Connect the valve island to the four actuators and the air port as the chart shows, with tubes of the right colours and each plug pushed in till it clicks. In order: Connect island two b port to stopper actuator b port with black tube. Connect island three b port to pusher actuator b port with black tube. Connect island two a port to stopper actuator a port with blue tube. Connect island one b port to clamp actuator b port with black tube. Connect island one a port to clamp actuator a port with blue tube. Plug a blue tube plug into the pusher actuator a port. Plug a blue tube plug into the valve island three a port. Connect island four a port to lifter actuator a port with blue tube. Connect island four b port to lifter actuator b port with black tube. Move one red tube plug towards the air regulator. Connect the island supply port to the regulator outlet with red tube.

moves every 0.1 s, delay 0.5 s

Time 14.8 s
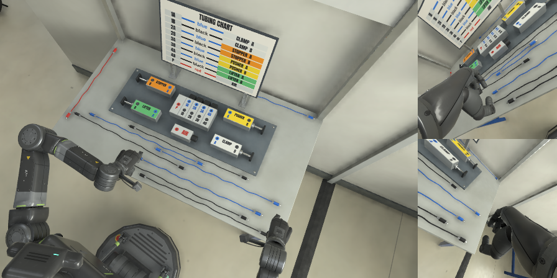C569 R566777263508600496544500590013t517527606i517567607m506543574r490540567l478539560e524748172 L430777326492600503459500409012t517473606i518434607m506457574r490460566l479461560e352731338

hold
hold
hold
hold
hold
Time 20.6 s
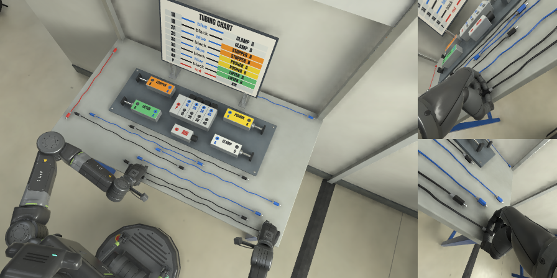C569 R564816262508600497544499590002t518534606i519558607m506543570r490540563l479539556e522757169 L428816323493600504459501409002t518466606i519441607m506457572r490460564l479461557e354752338

R498501499495499494500 L498499499m500500497r500499498l500499498
R497501499491499488500 L498495499500501501500
R497501500489500485500m500500499r499501499l500501499 L499492499500505500500
R497501500488500484500 L500491500500510500500m500499499r499499499l500500499
R498501499488499484500 L499494501500514500500
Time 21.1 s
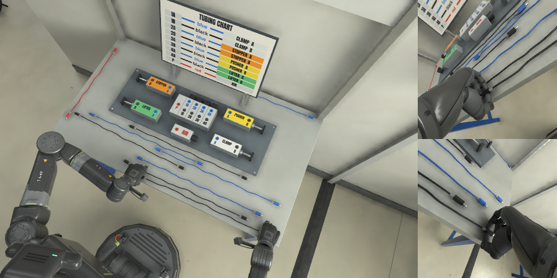C569 R565816262509600497544499590002t518534606i519558607m506544566r490540559l479540553e522757169 L428816323493600504459501409002t518466606i519441607m506457567r491460560l479460554e354752338

R498501499488499484500 L499498501500517500500
R498501499488499484500e502503512 L500499501500519500500e481492500
R498501499488499484500 L500499501500519500500
R499502499488499484500 L500499501500519500500
R499502498488499484500 L500499500500519500500
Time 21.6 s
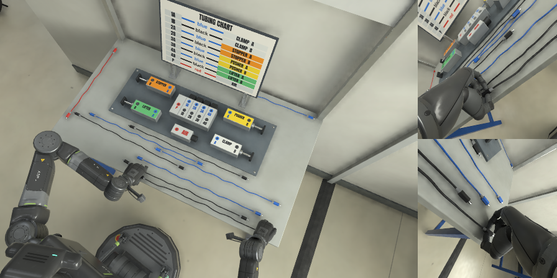C569 R565815261533592480543504590002t518534606i519558607m506544565r490542557l478542552e523759173 L427813323493600505448500415002t518466606i519442607m506456565r490459558l479459552e350750338

R499502498489499484500 L500499501500519499500
R499502498491499484500 L500499501499518499500
R500502498494499490500 L500499501499518500500
L500499501500519500500e488492497
R501502498499500499500 L500502500500519500500
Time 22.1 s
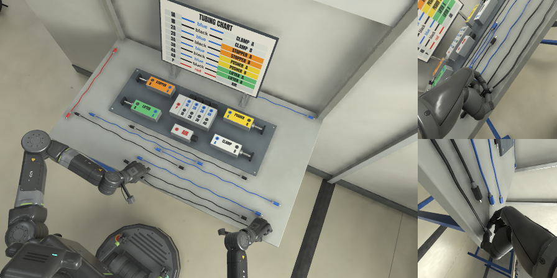C569 R565814261558574465543509590002t518534606i519557607m506544565r490542557l478542552e524761179 L428813324494600507422500438002t518466606i519442607m506456564r490459558l479459552e341747338

L500504501500517499500
L499508501500514500500
L499508501501510500500
L499505499507505503500
L499502498513501505500
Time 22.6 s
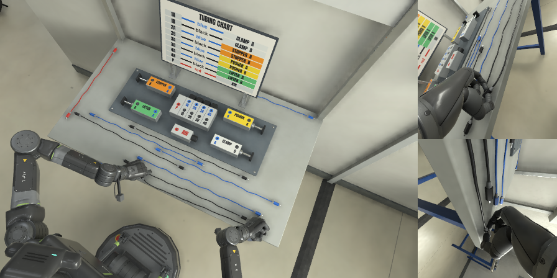C569 R565814261568562460543510590002t518534606i519557607m506544565r490542557l478542552e524763182 L428814324497600509406500467002t519466606i519442607m506456564r490459558l479459552e334745336

L500501498517500507500
L499501499518500507500e525499505
L499501499519501507500
L499501499518501506500
L499502499518501507500
